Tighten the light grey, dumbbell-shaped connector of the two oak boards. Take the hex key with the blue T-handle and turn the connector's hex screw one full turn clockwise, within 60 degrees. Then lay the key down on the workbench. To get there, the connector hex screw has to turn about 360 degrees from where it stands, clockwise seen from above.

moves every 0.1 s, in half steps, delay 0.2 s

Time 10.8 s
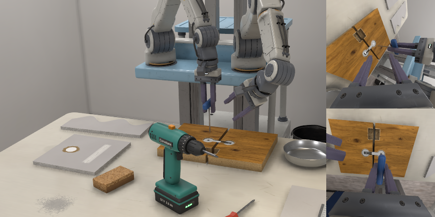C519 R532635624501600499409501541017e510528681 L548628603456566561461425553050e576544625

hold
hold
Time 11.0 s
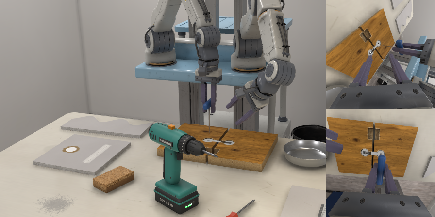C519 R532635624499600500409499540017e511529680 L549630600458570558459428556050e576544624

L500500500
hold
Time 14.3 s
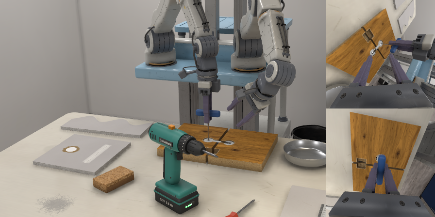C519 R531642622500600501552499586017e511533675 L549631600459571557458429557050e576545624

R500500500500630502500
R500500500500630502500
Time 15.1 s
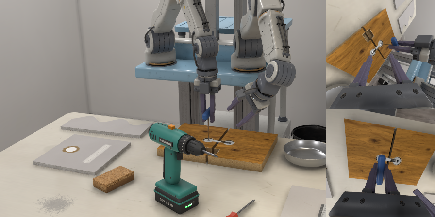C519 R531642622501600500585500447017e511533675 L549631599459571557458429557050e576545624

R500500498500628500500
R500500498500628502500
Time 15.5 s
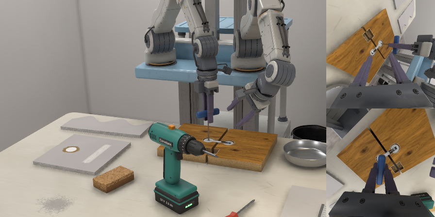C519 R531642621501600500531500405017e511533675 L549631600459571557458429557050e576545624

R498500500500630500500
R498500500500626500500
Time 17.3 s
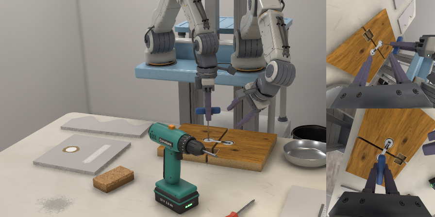C519 R531640621500600500502500400017e511532676 L549631599459571557458429557050e576545624

R500512500500506500500
R500506500500526500500
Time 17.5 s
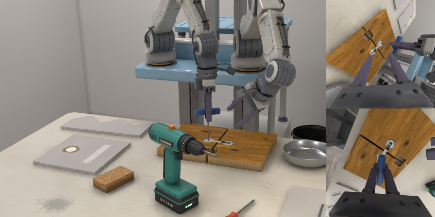C519 R531641621501600500507500400017e511532676 L549631599459571557458429557050e576545624

R500502500500552500500
R498500500500582500500
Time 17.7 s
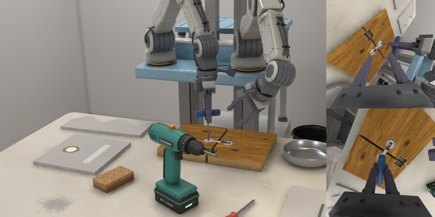C519 R531642621501600500503500400017e511533675 L549631599459571557458429557050e576545624

R498500500500606500500
R498500500500618500500
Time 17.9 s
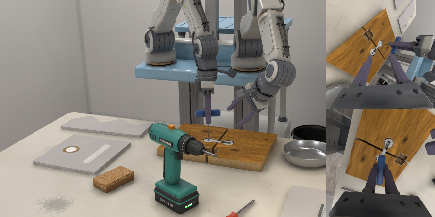C519 R531642621501600500488500401017e511533675 L549631600459571557458429557050e576545624

R498500500500616500500
R498500500500594502500
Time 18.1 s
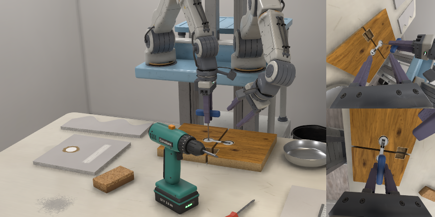C519 R531642621501600500456500410017e511533675 L549631599459571557458429557050e576545624

R500500500500566502500
R500500500500536502500
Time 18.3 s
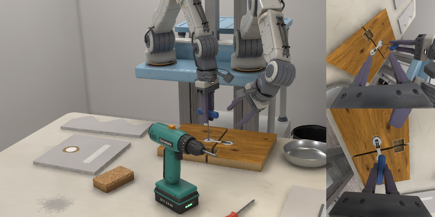C519 R531642621501600500427500431017e511533675 L549631599459571557458429557050e576545624

R500500500500516500500
hold
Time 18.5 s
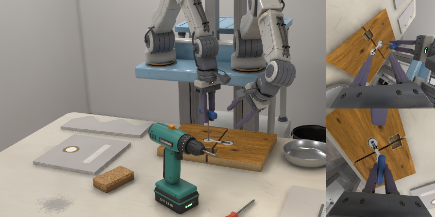C519 R531642621500600500416500446017e511533675 L549631600459571557458429557050e576545624

hold
hold
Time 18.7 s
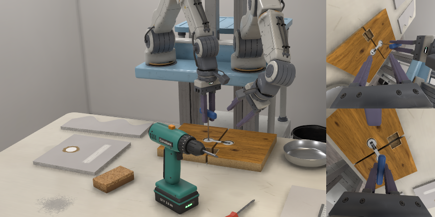C519 R531642621500600500414500449017e511533675 L549631599459571557458429557050e576545624

R500494500500494500500
R500484500500490500500
R500468500500488500500
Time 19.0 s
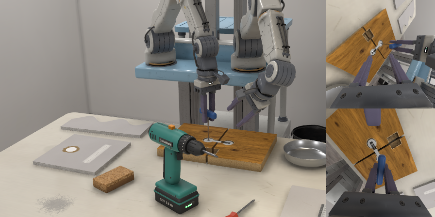C519 R531642621500600500414500449017e511533675 L549631599459571557458429557050e576545624

R500456500500488500500
R500456502497480495500
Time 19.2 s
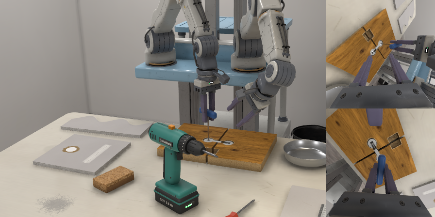C519 R531641621500600499416500446017e511532677 L549631599459571557458429557050e576545624

R500464502494464490500 L500498502
R499474504489442487500 L496494507501500502500
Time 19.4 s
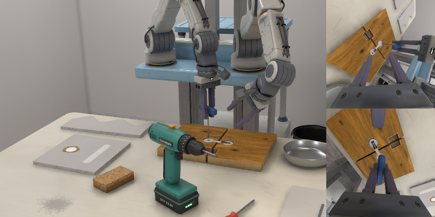C519 R531637621501600499418500442017e510530678 L549631599459571557458429557050e576545624

R501480504484424483500 L494486515505500505500
R501484504475410485500 L489476528510500509500
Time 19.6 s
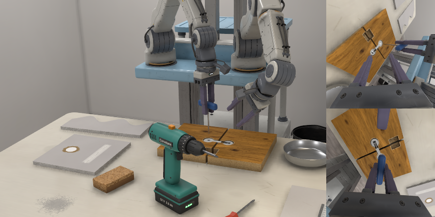C519 R531634621503600498423501436017e509529680 L549631600459571557458429557050e576545624

R499484504468402488500 L484466537516500510500
R499484504462398494500 L477458548521500514500
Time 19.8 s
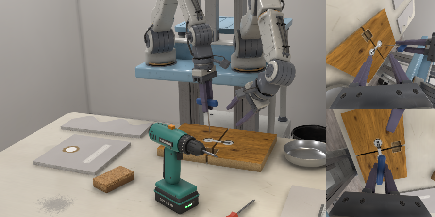C519 R531632622509599495439501421017e507526682 L549630601458570558459428556050e576544624

R497482503457400499500 L476454554523500516500
R497484503455402507500 L475450558525500517500
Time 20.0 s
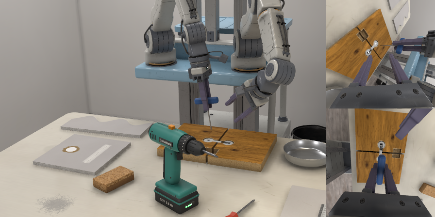C519 R531631622516598489464496407017e505524685 L548627604456566561462425553050e576543625

R495484503453408513500 L475450556523500516500
R495486503458422518500 L479458548521500514500
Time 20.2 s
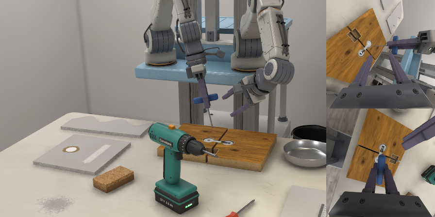C519 R531629622522596481502480402017e502520690 L545622610452557566466418546050e576541626

R495488503464438518500 L484466537515500512500
R498492501476458514500 L489478526512500509500
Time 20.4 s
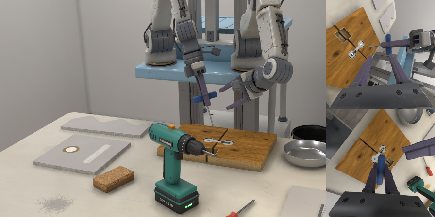C519 R531628623524594475523470408017e501520691 L543619613450552569469414542050e576541627

R498496500485474509500 L492486514
R500498500493488504500 L496494507
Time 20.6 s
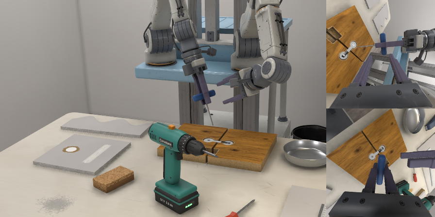C519 R530627623525592469543461418017e501518694 L542616617448546572473411537050e575540628

hold
hold
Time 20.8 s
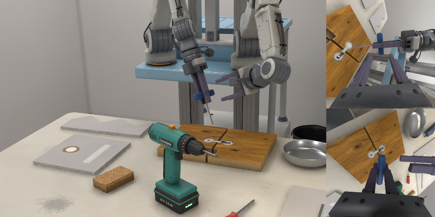C519 R530627623525591466553458426017e501518695 L541614619447543573475410535050e575539628

hold
hold
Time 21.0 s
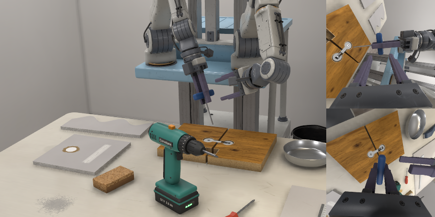C519 R530627623525590466553457427017e501517695 L541614619447543573475410535050e575539628

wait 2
L497502505
L491506512
L481514526
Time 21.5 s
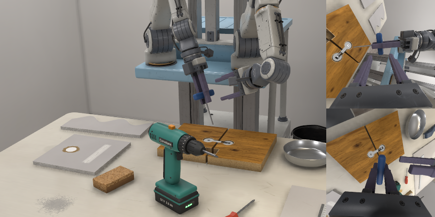C519 R530627623525591466553457427017e501517695 L540614619447543573475410535050e575539628

L474520537
L468526543
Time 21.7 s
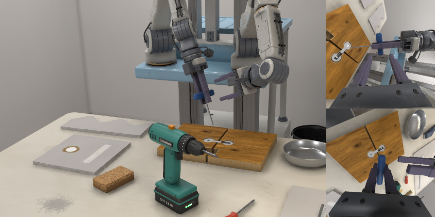C519 R530627623525591466553458427017e501517695 L539615621447543573475410535050e574539629

L468526543
L475522535
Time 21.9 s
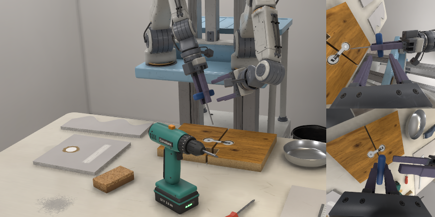C519 R530627623525591466553458427017e501518695 L536617625447543573475410535050e573538630

L483514525
L491506512
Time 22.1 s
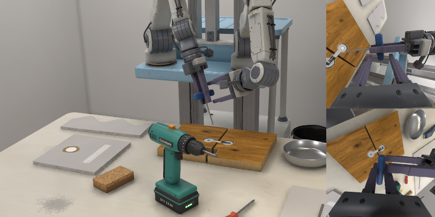C519 R530627623525591466553458427017e501518695 L534620628447543573475410535050e571537630

L497502505
hold
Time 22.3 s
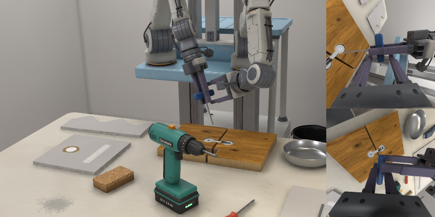C519 R530627623525591466553458427017e501518695 L533620630447543573475410535050e571537630

L500500500500498500460
L500500500500500500460
